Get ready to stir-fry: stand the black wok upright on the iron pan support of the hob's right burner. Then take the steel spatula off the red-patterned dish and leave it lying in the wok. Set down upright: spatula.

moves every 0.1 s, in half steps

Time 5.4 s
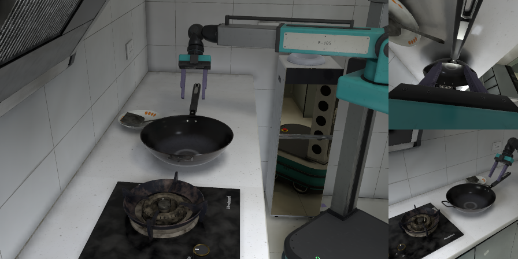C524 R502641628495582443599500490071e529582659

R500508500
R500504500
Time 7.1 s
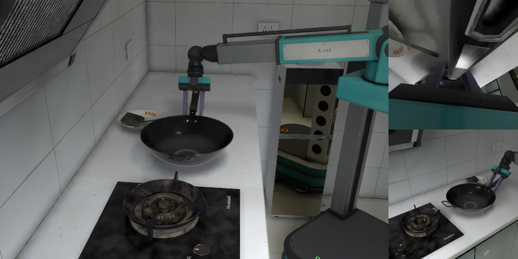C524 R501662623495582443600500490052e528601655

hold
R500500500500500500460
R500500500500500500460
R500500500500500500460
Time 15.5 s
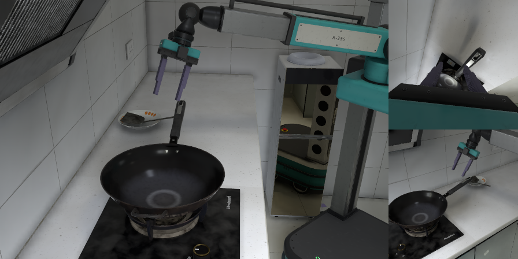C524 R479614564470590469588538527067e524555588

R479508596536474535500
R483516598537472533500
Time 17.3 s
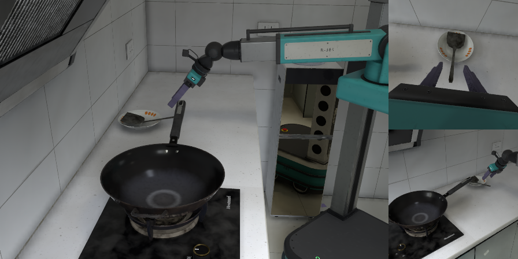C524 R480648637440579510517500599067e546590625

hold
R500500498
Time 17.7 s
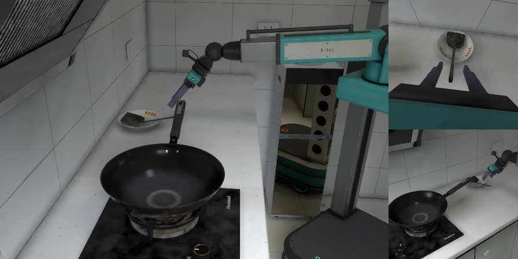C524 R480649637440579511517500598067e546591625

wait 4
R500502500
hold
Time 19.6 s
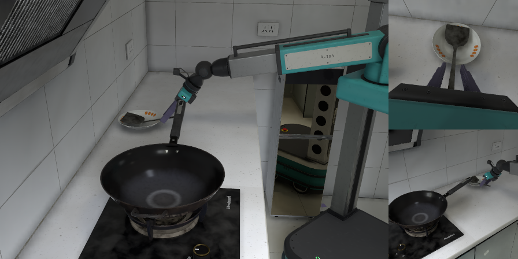C524 R471667638440579511517500598046e537607627

hold
R500500500500500500460
R500500500500500500460
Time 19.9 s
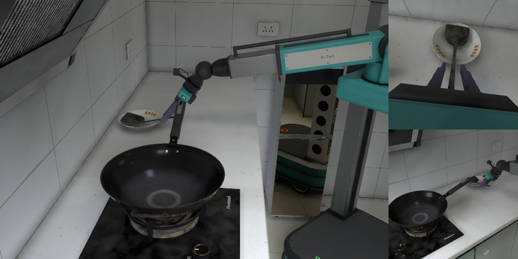C524 R471667638440579511517500598046e537607627

R500500500500500500460
hold
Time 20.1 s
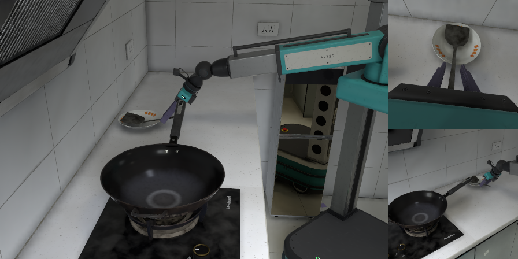C524 R471667638440579511517500598045e537607627

hold
R500500500500500500466
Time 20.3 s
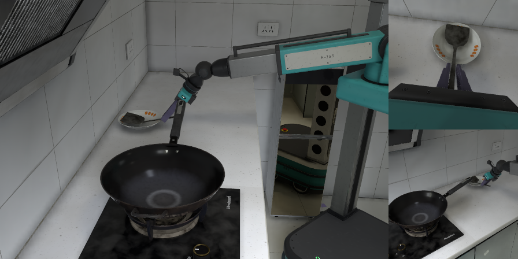C524 R471667638440579511517500598019e537607627

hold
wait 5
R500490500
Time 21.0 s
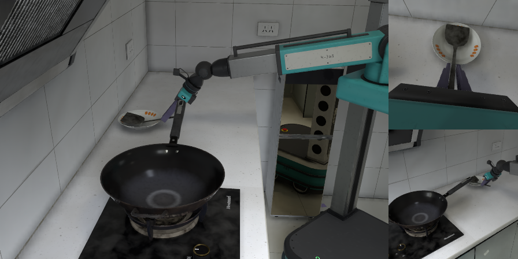C524 R471667638440579511517500598019e537607627

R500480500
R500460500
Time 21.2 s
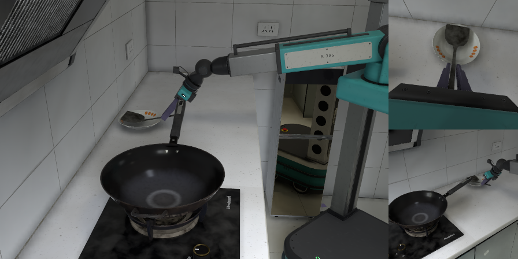C524 R471665638440580511517500598019e537605627

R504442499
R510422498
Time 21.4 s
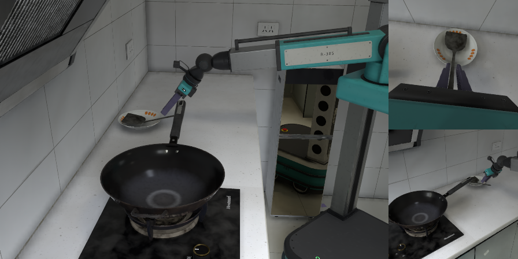C524 R471658638440579511517500598015e537600627

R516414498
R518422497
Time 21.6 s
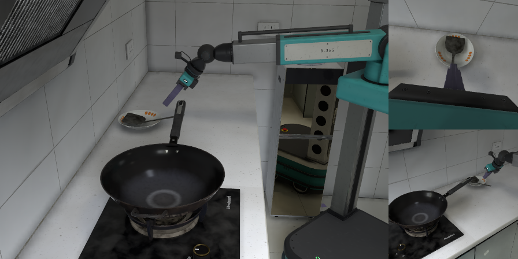C524 R473649638440579511517500598000e539593626

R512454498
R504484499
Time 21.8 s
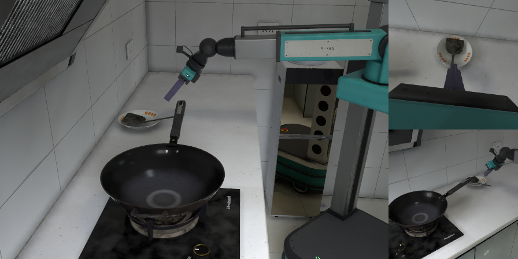C524 R475645638440579511517500598000e541588626

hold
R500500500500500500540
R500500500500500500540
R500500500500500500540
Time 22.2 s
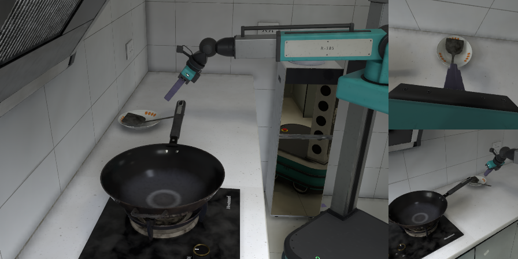C524 R474645638440579511517500598000e541587626

R500500500500500500540
R500500500500500500540
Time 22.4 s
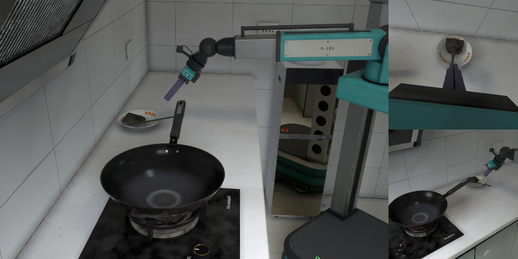C524 R474645638440579511517500598002e541587626

R500500500500500500540
hold
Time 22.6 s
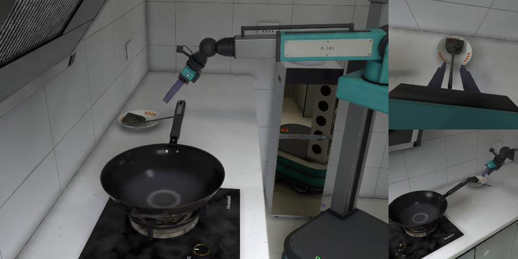C524 R474645638440579511517500598045e541587626

hold
hold
R500506500
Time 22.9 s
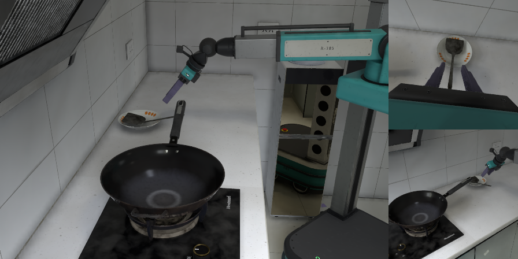C524 R474645638440579511517500598053e541587626

R500514500500500500497
R502532500
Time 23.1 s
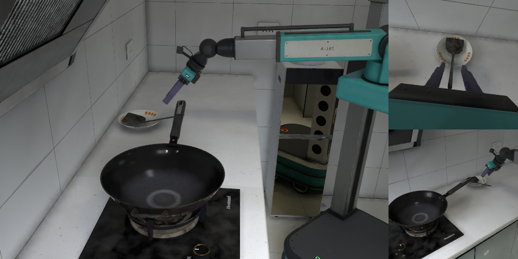C524 R475646638440579511517500598053e541589626

R504550499500498498494
R502564500
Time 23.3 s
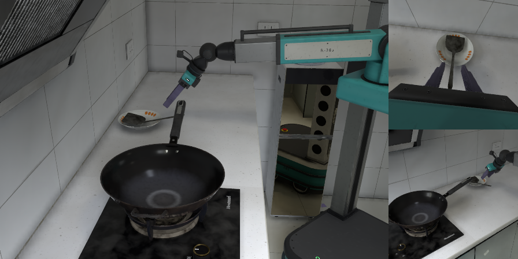C524 R475651638440580510517500599046e541593626

R500568500
R496560501
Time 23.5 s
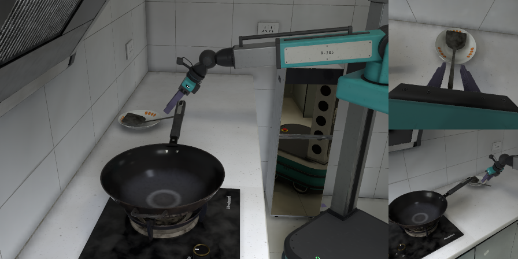C524 R475657638441580510516500599047e541599627

R490548502
R486536502
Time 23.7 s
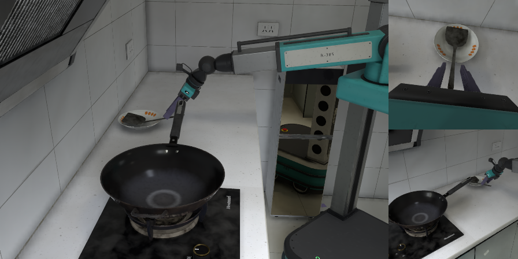C524 R474664638441580510516500599047e540603627

R486524502
R490514502
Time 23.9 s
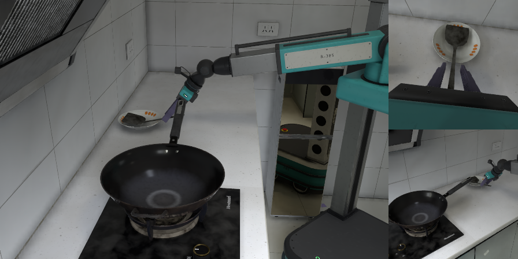C524 R472667638441580510516500599047e538606627

hold
hold
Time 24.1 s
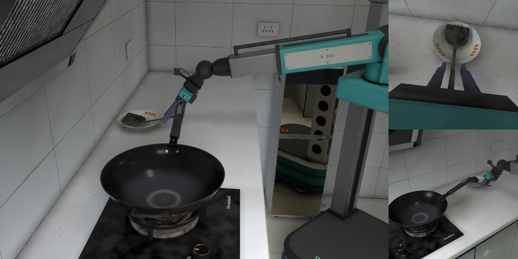C524 R472667639441580510516500599047e537606627

R500498500500500500460
R500500500500500500460
R500500500500500500460
hold
